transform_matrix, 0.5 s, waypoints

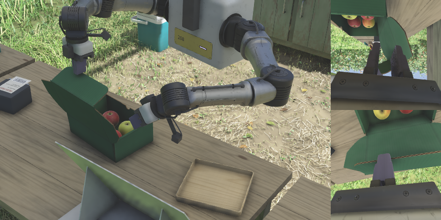R 639 30 1087, 0 0 -100, -3 100 0, 0. L 615 294 1009, 18 -70 -69, 98 10 15, 24. Base. Camera 1420 1267 1846, -58 -62 -54, -74 68 1
right matrix: -0.999 -0.033 0.000 0.639 -0.033 0.999 0.001 0.030 0.000 0.001 -1.000 1.087; gripper: 0.000
left matrix: 0.030 0.984 0.177 0.615 0.705 0.105 -0.701 0.294 -0.709 0.145 -0.690 1.009; gripper: 0.024
base: 0.000 0.000 0.000

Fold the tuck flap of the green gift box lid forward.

right matrix: -0.999 -0.032 -0.001 0.596 -0.032 0.999 0.000 0.028 0.001 0.000 -1.000 1.111
left matrix: 0.029 0.984 0.177 0.615 0.705 0.105 -0.701 0.294 -0.708 0.145 -0.691 1.008
